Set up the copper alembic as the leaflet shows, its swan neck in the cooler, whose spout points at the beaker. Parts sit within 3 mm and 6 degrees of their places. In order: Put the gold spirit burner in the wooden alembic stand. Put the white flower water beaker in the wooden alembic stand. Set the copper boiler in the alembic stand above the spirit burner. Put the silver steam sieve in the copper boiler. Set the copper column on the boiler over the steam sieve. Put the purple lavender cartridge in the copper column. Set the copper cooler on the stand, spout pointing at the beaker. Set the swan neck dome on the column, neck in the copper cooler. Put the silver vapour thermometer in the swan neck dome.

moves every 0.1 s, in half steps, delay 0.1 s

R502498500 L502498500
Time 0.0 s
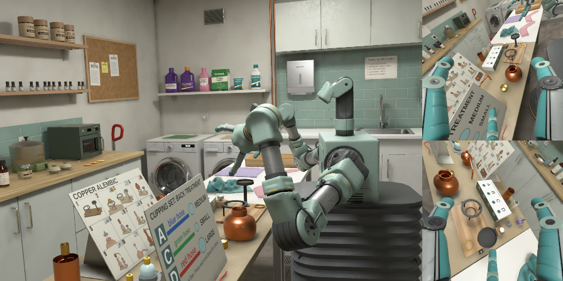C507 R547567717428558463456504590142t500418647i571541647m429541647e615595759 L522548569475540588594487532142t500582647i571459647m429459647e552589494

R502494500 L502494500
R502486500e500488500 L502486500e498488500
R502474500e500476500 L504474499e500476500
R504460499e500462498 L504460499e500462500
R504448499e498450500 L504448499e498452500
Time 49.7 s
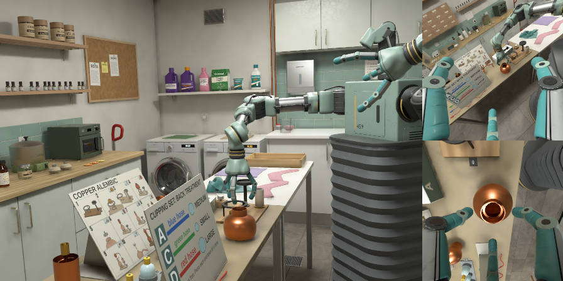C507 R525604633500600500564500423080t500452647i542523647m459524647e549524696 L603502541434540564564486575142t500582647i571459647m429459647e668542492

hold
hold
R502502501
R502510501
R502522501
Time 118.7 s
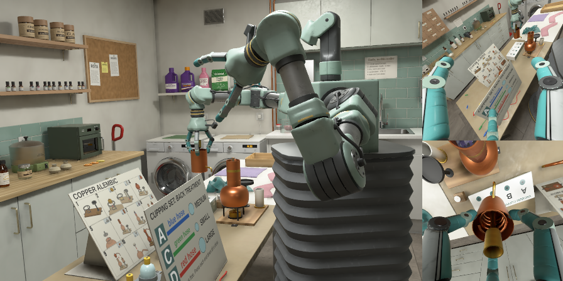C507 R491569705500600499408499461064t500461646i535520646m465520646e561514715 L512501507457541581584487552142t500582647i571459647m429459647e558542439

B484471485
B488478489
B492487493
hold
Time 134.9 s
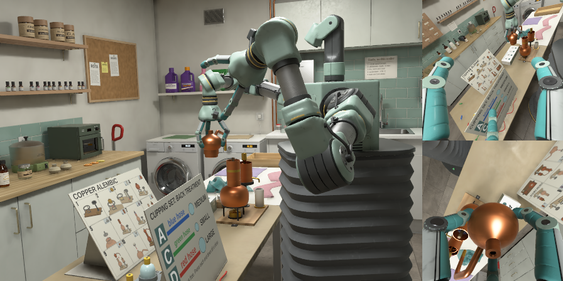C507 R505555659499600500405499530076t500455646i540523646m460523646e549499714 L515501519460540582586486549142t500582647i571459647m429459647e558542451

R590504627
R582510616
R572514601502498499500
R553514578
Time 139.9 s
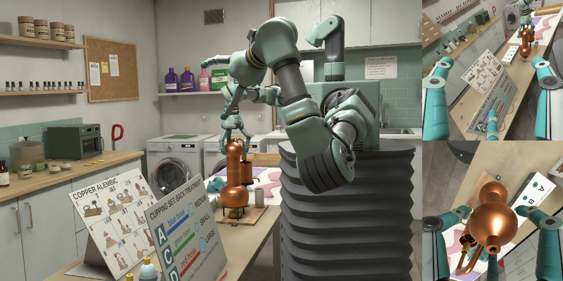C507 R524565686500600502404500528094t500445646i547527646m452528646e579514729 L515501519460540582586486549142t500582647i571459647m429459647e558541451

R498414497501500509500t500505500i496498500m504497500
R490410493506502518500t500513500i489494500m511494500
R480416489509506530500i489494500m511494500
R466430483513510542500t500512500i490494500m510494500
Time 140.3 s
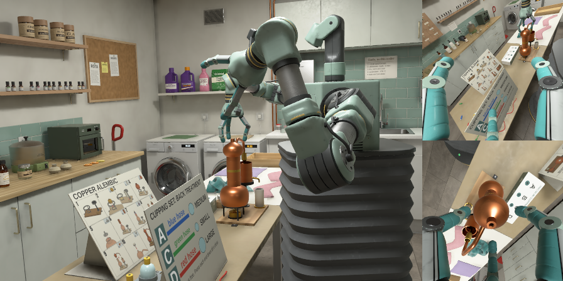C507 R522551685493600503405492529078t500454646i541524646m459524646e578509728 L515501519460540582586486549142t500582647i571459647m429459647e558541451

R453446479515512553500t500511500i490494500m510494500
R438460475516512560500t500503500i495497499m505497499
R426470472515512563500t500514496i481489494m519489494
R411474468510512562500t500501500i498499500m502499500
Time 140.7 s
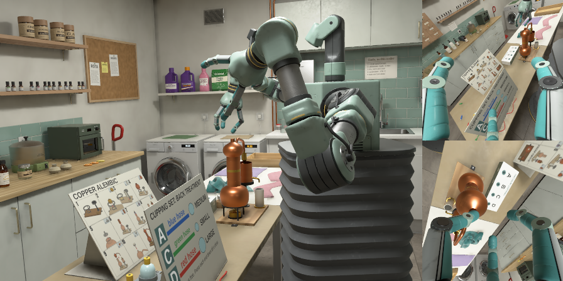C507 R512542682463592513414461533055t500464646i531518646m469518646e575507727 L515501519460540582586486549142t500582647i571459647m429459647e558541451

R403474463506514560500t500512497i486492496m514492496
R403474463502512555500t500497502i505503503m495503503
R411476468501512546500
R431480475500508534500
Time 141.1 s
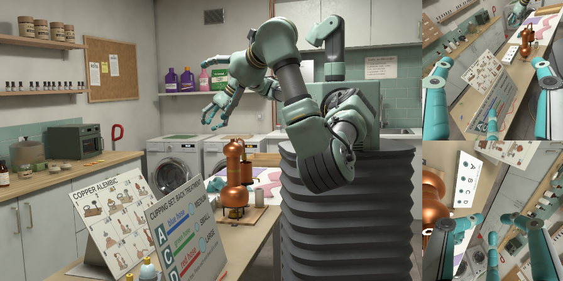C507 R495537676436574521436433537039t500471645i523513645m477514645e566505724 L515502519460540582586486549142t500582647i571459647m429459647e558541451

R454484484497506524500
R477490492
hold
hold
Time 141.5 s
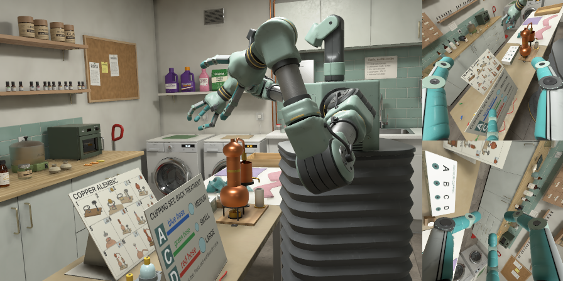C507 R486535673427565522446426540049t500468646i528516647m472516647e561505722 L515502519460540582586486549142t500582647i571459647m429459647e558541451

hold
hold
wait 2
B499497500
B496489500
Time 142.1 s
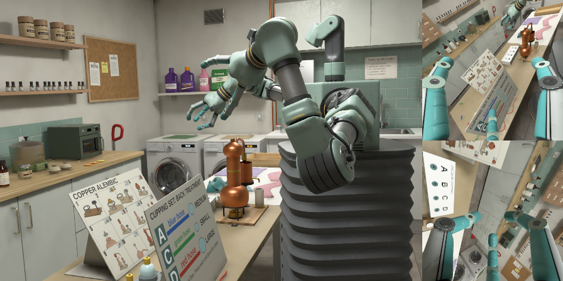C507 R486535673427565522447426540049t500468646i528516647m472516647e561505722 L515502519460540582586486549142t500582647i571459647m429459647e558541451

B492478500
B487466500
B483455500
B480447500
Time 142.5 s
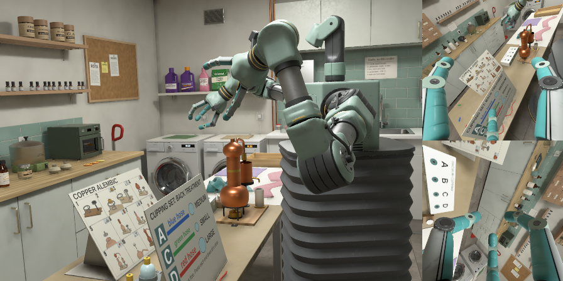C507 R489534682427565523446426540049t500468646i528516647m472516647e567505735 L518502527460540582586486549142t500582647i571459647m429459647e563541464

B478441500
B477438500
B477437500
B478439500
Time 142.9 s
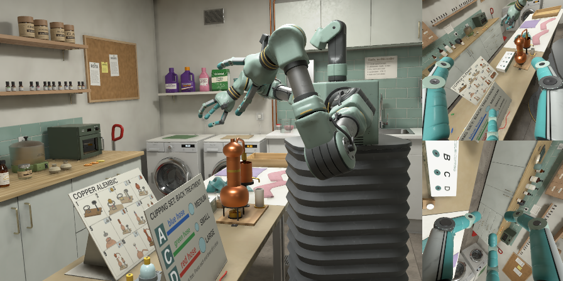C507 R499535708427565522447426540049t500468646i528516647m472516647e575505760 L528501554460540582586487549142t500582647i571459647m429459647e572542488

B479443500
B481450500
B484458500
B488469500
